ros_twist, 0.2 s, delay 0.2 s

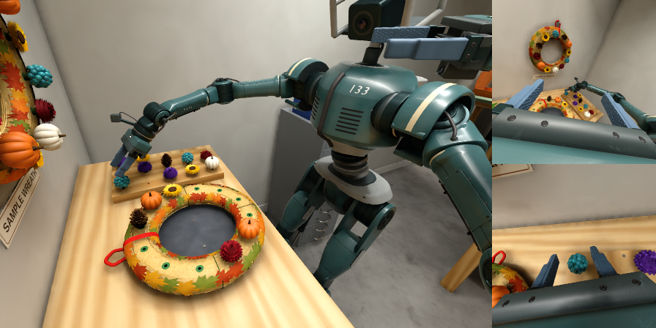R 717 -262 83, 68 11 -72, 17 -99 0, 60. L 309 218 471, 71 -70 -7, -70 -71 12, 110. Base. Camera 649 443 473, -42 -75 -51, -89 46 5

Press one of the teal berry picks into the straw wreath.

right_twist: {linear: {x: 0.000, y: -0.003, z: -0.112}, angular: {x: 0.00, y: 0.00, z: 0.00}}
right_gripper: {position: 0.060}
left_twist: {linear: {x: 0.000, y: 0.000, z: 0.000}, angular: {x: 0.00, y: 0.00, z: 0.00}}
left_gripper: {position: 0.110}
cmd_vel: {linear: {x: 0.000, y: 0.000}, angular: {z: 0.00}}
